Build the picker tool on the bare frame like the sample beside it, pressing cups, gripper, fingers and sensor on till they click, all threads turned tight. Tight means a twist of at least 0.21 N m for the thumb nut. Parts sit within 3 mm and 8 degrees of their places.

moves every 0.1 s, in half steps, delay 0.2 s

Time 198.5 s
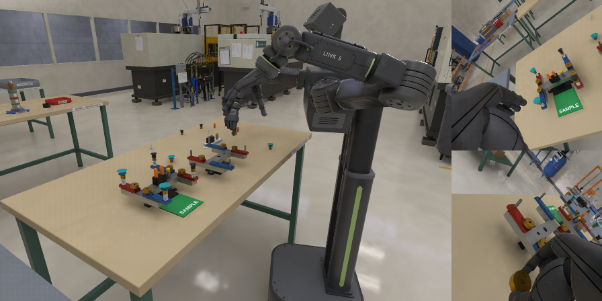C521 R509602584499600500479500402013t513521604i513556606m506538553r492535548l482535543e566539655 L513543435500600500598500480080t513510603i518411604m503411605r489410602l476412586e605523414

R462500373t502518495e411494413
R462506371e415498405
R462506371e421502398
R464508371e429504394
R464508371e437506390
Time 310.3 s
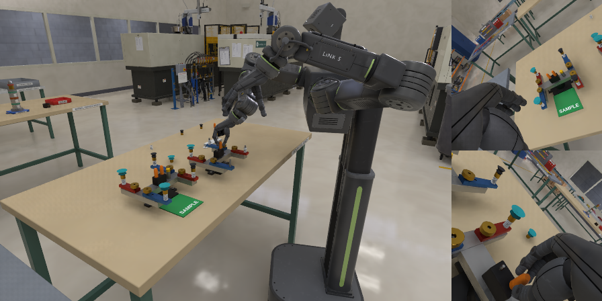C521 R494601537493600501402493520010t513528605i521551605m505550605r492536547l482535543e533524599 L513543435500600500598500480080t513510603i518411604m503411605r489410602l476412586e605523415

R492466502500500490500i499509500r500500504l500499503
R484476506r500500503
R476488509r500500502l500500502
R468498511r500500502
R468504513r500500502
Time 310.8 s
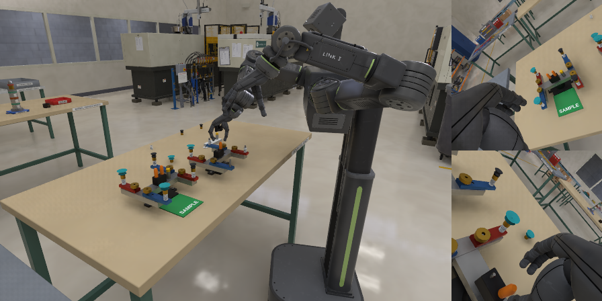C521 R492595538500600501402499520036t513515605i520564605m505564605r492534552l482534547e534521600 L513543435500600500598500480080t513510603i518411604m503411605r489410602l476412586e605523415

R478502511l500500501
Rr500500502l500500501
Rl500500501
Rl501500501
Rl501500501
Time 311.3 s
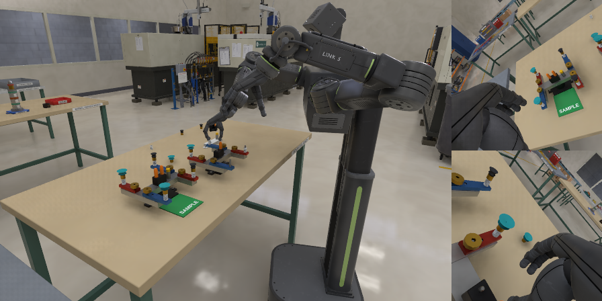C521 R487596539500600501402500520037t513515605i520564605m505564605r492534555l482533549e534522601 L513543435500600500598500480080t513510603i518411604m503411605r489410602l476412586e605523415

R502500502
Rl500500501
hold
R502498504
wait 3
R502500502
R502506502
R502512502
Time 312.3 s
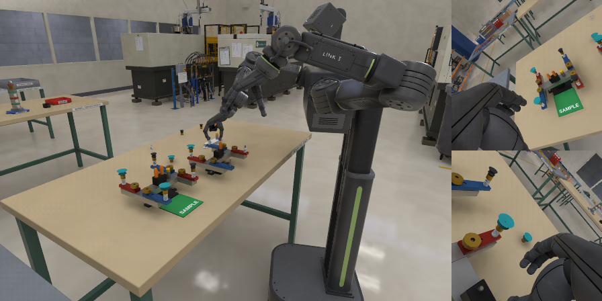C521 R487596540500600501402500520037t513515605i520564605m505564605r492534556l482533550e534522601 L513543435500600500598500480080t513510603i518411604m503411605r489410602l476412586e605523415

R504514502
R504518502
R502522502
R502524502
R500526502t501498500
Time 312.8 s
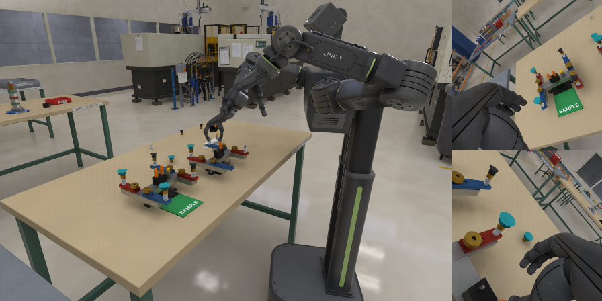C521 R487597540500600500402500520036t512516604i520564605m505564605r492534556l482533550e533523602 L514543435500600500598500480080t513510603i518411604m503411605r489410602l476412586e605523415

R500528502
hold
R500528504t501497502
hold
hold
R498492502502500502500t502493502i500502500m500502500
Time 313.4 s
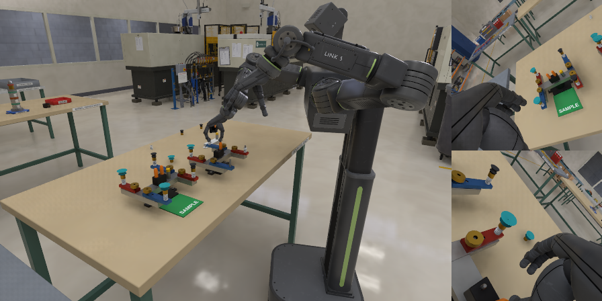C521 R487597539501600500402501520036t512516603i520564605m505564605r492534556l482533550e533524602 L514543435500600500598500480080t513510603i518411604m503411605r489410602l476412586e605523414

R500484508t502492502
R499484530t501491502m500502500
R502488558t500498500
R505500590t499502499e518490567
R506510612t499503499e527490585
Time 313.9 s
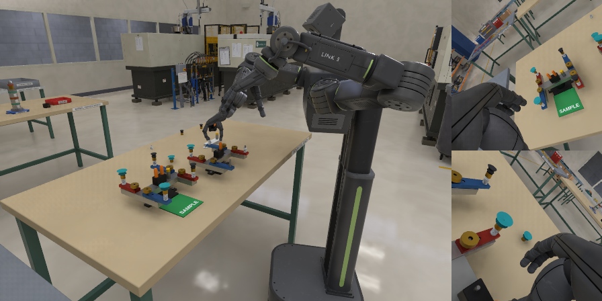C521 R486596542501600500402501520045t514508606i520566605m505566605r492534556l482533550e534523603 L512543435501600500598500480080t513510603i518411604m503411605r489410602l476412586e604523414

R502518622500500502500t499502499
R500520626
R500522626
R502522626e547508589
R502522628e551508584
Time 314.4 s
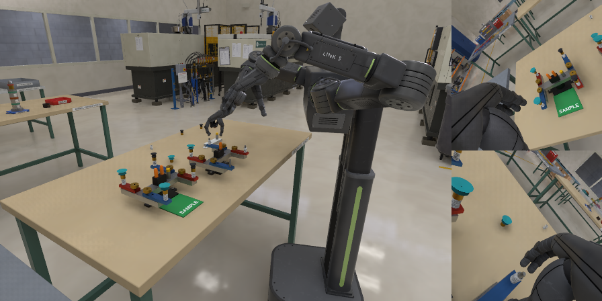C521 R486598565499600500402499520042t513512604i520566605m505567605r492534556l482533550e539522621 L513543435500600500598500480080t513510603i518411604m503411605r489410602l476412586e605523415

R502522628e555508580
R500522628e559526582
R500522628e563536580
R500522628e564538574
R500522628e568544570
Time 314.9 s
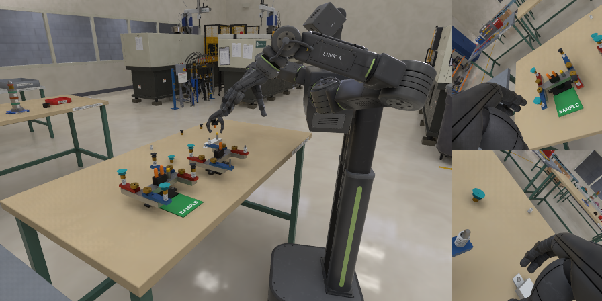C521 R486603591500600500402499520042t513512604i520566605m505567605r492534556l482533550e550525639 L513543435500600500598500480080t513510603i518411604m503411605r489410602l476412586e605523415

R502522628
R502520624
R501518606
R501514584
R502508552
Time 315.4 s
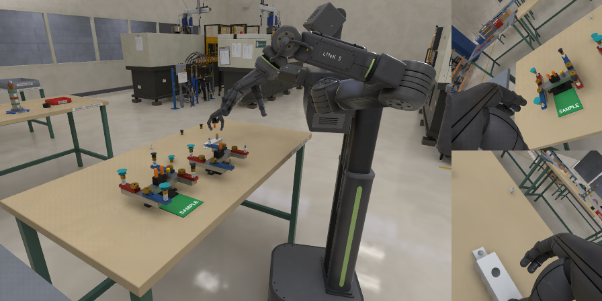C521 R486608618500600500402500520042t513512604i520566605m505567605r492534556l482533550e564533653 L513543435500600500598500480080t513510603i518411604m503411605r489410602l476412586e605523415

R501504526502500502500
R502500506
hold
R502498500500500500500
hold
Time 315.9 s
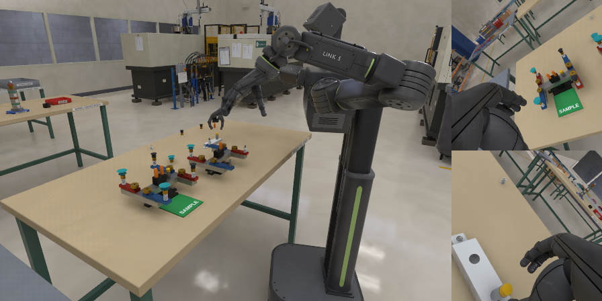C521 R486609626499600501402499520042t513512604i520566605m505567605r492534556l482533550e569535657 L513543435500600500598500480080t513510603i518411604m503411605r489410602l476412586e605523414

hold
hold
R506516498t500505500i500495500m500495500
R508532496498500498500
R508544496t500505500i500495500m500495500
R506544498t500504500i500495500m500495500
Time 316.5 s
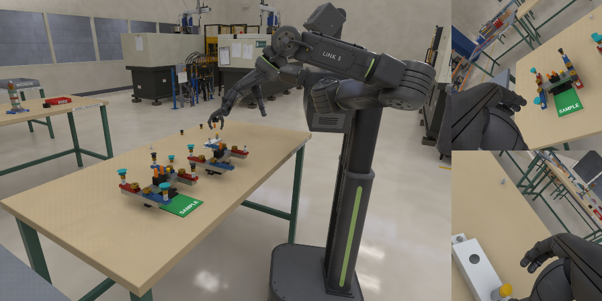C521 R486610626499600501402499520040t513513604i520565605m505566605r492534556l482533550e569535657 L513543435500600500598500480080t513510603i518411604m503411605r489410602l476412586e605523415

R504538498t500504500i500495500m500495500
R504528500i500495500m500495500
R502516500t500504500i500495500m500495500
Rt500504500i500495500m500495500
Rt500504500i500494500m500495500
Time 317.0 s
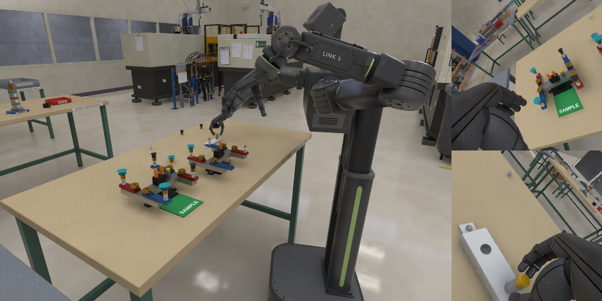C521 R487618625500600500402500520025t513519604i520557605m505557605r492534556l482533550e567539656 L513543435500600500598500480080t513510603i518411604m503411605r489410602l476412586e605523415

Rt500504500i500494500m500495500
Rt500504500i500494500m500495500
Rt500504500i500494500m500495500
Rt500501500i500498500m500499500
Rt500506498i499497498m500497498r500500499l500500499
